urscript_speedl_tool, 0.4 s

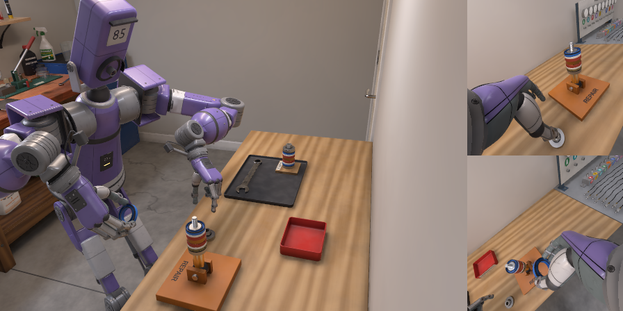R -259 484 690, 46 65 60, 33 51 -80, 42, tips 16 19 124, 21 75 125, 4 76 125, -12 71 122. L -113 641 947, -13 96 -25, -74 8 67, 43, tips 15 -7 124, 15 -86 126, 6 -44 74, -10 -41 66. Base. Camera 775, -2 45 89, 100 4 0

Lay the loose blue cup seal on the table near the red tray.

speedl(in_tool([0.061, -0.058, 0.086, 0.49, 0.51, -0.05]), a=5) # right
rq_move(182) # right
set_thumb([-0.002, -0.002, 0.000]) # right
set_index([0.000, 0.000, 0.000]) # right
set_middle([0.000, 0.000, 0.000]) # right
set_ring([0.000, 0.000, 0.000]) # right
speedl(in_tool([0.042, -0.022, -0.077, 0.10, 0.67, 0.21]), a=5) # left
rq_move(142) # left
set_thumb([0.000, 0.000, 0.000]) # left
set_index([0.000, 0.000, 0.000]) # left
set_middle([0.000, 0.000, 0.000]) # left
set_ring([0.000, 0.000, 0.000]) # left
set_base([0.000, 0.000, 0.000])
